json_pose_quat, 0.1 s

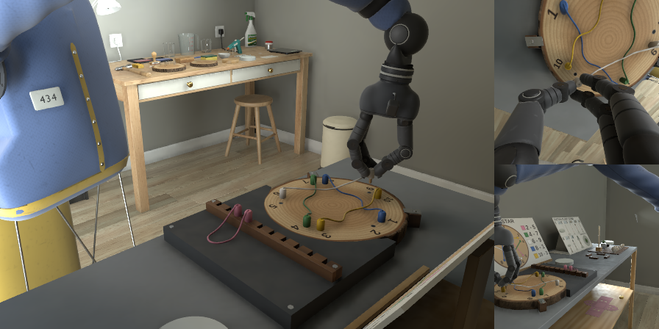R 811 179 53, -10 -7 -99, -98 -17 11, 0, tips 0 -11 175, 15 14 178, -15 -2 174. Camera 958 -666 397, -43 82 -38, 89 46 -1
{"arm": {"position": [0.811, 0.179, 0.053], "rotation": [0.061, 0.764, -0.642, -0.017], "gripper": 0.000, "thumb": [0.000, -0.011, 0.175], "index": [0.015, 0.014, 0.178], "middle": [-0.015, -0.002, 0.174]}}

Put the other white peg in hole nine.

{"arm": {"position": [0.811, 0.179, 0.050], "rotation": [0.064, 0.764, -0.642, -0.020], "thumb": [0.000, 0.010, 0.163], "index": [0.015, -0.007, 0.168], "middle": [-0.015, -0.013, 0.168]}}
